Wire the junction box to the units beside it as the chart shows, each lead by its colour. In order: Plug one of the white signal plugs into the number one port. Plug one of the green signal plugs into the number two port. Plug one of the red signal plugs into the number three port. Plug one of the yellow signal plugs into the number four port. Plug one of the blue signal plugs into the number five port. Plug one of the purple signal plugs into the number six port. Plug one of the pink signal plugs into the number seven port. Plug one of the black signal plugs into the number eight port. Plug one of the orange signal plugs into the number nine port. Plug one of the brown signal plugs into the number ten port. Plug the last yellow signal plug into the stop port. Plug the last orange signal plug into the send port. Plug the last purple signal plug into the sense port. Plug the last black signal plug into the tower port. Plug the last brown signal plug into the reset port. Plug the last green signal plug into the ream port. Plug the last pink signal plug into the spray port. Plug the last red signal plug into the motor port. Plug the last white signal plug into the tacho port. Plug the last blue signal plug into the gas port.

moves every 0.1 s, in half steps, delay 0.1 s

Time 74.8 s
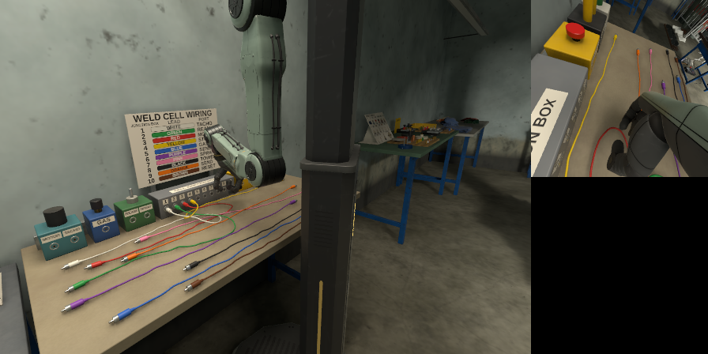C518 R455598507462593494587537533012t522535629i523579631m508552588r487549578e498549426

R629500509505544482500m500500501
R628502502504544481500
R626502498504544481500
R625502491502544480500
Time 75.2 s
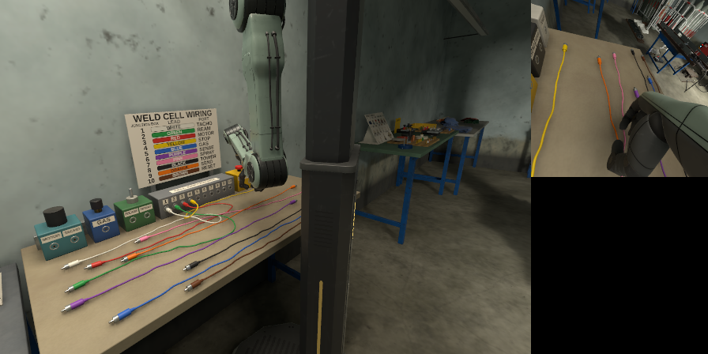C518 R484598510473596508596527504012t522535629i523579631m508553589r487548580e499549420

R625502486499546481500
R624502481499546481500
R621502477497548480500
R619502469495548481500
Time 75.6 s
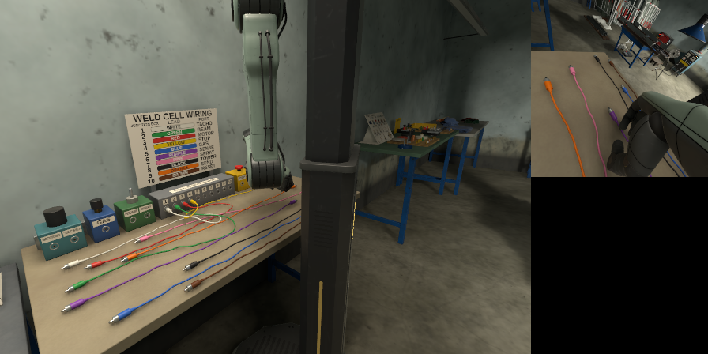C518 R512598508488598515595516472012t522535629i523579631m508552589r487548580e497549419

R618504466495548481500
R616508470494542483500
R612514477495532485500
R588524488496520491500
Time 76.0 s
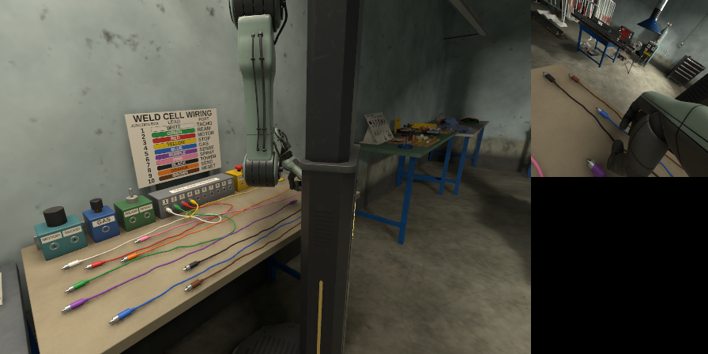C518 R539599501504599513581504441012t522535629i523579631m508552589r487548580e495549424

R553530496
R525520500
R507508499
hold
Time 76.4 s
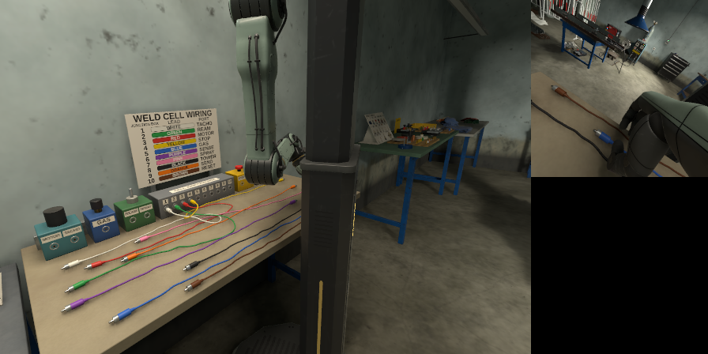C518 R552604500508599511575501434012t522535629i523579631m508552589r487548580e496549429

hold
R508510509501496498500
R518522517501490498500
R515534513498490499500
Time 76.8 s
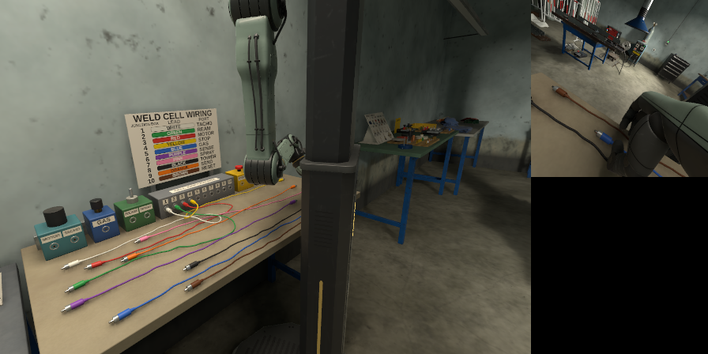C518 R553605501509599511576500435012t522535629i523579631m508552589r487548580e496549429

R509540508500492500500
R504538505
R502532501
R500518500
